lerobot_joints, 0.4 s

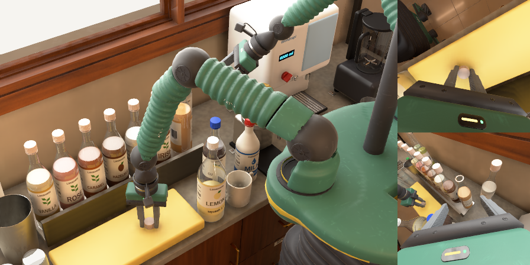R joints 20 47 44 108 -15 1 -33, 582 54 324, 43 55 -72, 79 -62 0, 91. L joints 20 70 -12 96 38 19 78, 424 411 52, 0 0 -100, 65 76 -1, 30. Torso joints 905. Base. Camera -504 919 1293, 61 -45 -65, -59 -81 1
{"right_j1.pos": 19.7, "right_j2.pos": 47.2, "right_j3.pos": 44.4, "right_j4.pos": 108.3, "right_j5.pos": -14.6, "right_j6.pos": 0.9, "right_j7.pos": -32.6, "right_grip.pos": 83, "left_j1.pos": 20.5, "left_j2.pos": 69.8, "left_j3.pos": -12.3, "left_j4.pos": 95.6, "left_j5.pos": 38.2, "left_j6.pos": 19.0, "left_j7.pos": 78.3, "left_grip.pos": 28, "t1.pos": 905.1, "forward.pos": 0.0, "left.pos": 0.0, "turn_left.pos": 0.0}

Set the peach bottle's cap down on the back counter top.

{"right_j1.pos": 19.5, "right_j2.pos": 47.3, "right_j3.pos": 44.3, "right_j4.pos": 108.1, "right_j5.pos": -14.6, "right_j6.pos": 0.9, "right_j7.pos": -32.6, "right_grip.pos": 83, "left_j1.pos": 20.4, "left_j2.pos": 70.2, "left_j3.pos": -12.3, "left_j4.pos": 95.1, "left_j5.pos": 38.2, "left_j6.pos": 19.2, "left_j7.pos": 78.5, "left_grip.pos": 0, "t1.pos": 904.9, "forward.pos": 0.0, "left.pos": -0.2, "turn_left.pos": 0.0}
